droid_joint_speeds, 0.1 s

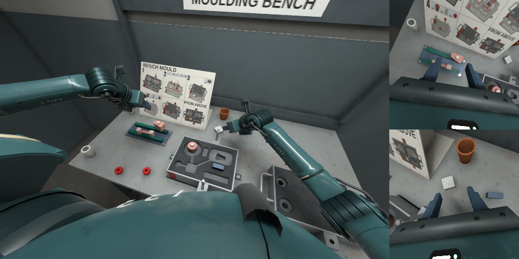R joints 46 12 -53 77 -143 60 6, 597 11 95, 49 40 -78, 65 -76 2, 60. L joints 74 85 -81 123 -123 62 55, 462 382 223, 57 8 -82, 15 -99 1, 56. Torso joints 437. Base. Camera 104 26 583, 63 22 -74, 33 -95 0

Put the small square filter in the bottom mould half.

[0.13, -0.34, -0.10, -0.61, 0.14, -0.27, -0.34, 0.46, -0.02, 0.02, -0.01, 0.00, -0.01, -0.03, 0.00, 0.49, 0.000, 0.000, 0.000, 0.00]
